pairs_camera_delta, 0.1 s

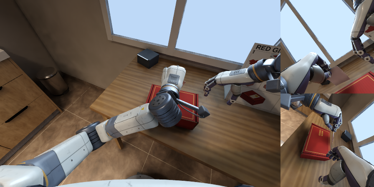R 313 16 467, 9 70 71, -75 -42 51, 69, tips 15 5 125, 21 89 125, 4 89 125, -13 89 122, -27 90 109. L 154 -62 491, 24 -5 97, -24 97 11, 0, tips 16 -40 124, 22 -50 126, 4 -52 125, -12 -46 121, -27 -49 109. Base. Head 0 50. Camera 528, 0 -64 -77

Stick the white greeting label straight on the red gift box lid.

R: position x=+0 y=+0 z=+0 grip=-1 thumb thumb_x=+0 thumb_y=+0 thumb_z=+0 index index_x=+0 index_y=+0 index_z=+0 middle middle_x=+0 middle_y=+0 middle_z=+0 ring ring_x=+0 ring_y=+0 ring_z=+0 little little_x=+0 little_y=+2 little_z=+0 | L: position x=+17 y=+28 z=-24 rotation rx=-1.1 ry=-1.7 rz=-1.5 thumb thumb_x=+2 thumb_y=-14 thumb_z=-5 index index_x=-2 index_y=+9 index_z=-4 middle middle_x=+0 middle_y=+6 middle_z=-3 ring ring_x=+0 ring_y=-1 ring_z=+0 | base forward=+0 left=+0 turn_left=+0.0
